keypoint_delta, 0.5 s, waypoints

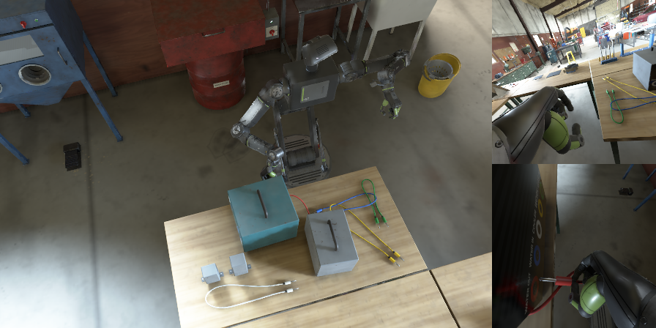R 30 2006 1039, 35 85 -41, -88 44 17, 0, tips 14 37 106, 19 54 108, 7 45 62, -10 43 55, -22 42 50. L 658 1704 1264, -15 91 -39, -54 26 80, 15, tips 17 -26 107, 17 -68 108, 6 -43 75, -10 -40 66, -21 -39 60. Base. Camera 2040, -5 86 51, 100 6 0

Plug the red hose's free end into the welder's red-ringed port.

R502498498504498499496502501t504509496i502491494m500500500r500500500l500500500 L500500500498501503503499496t501500500i500500500m500500500r500499500l499500500 B500500500
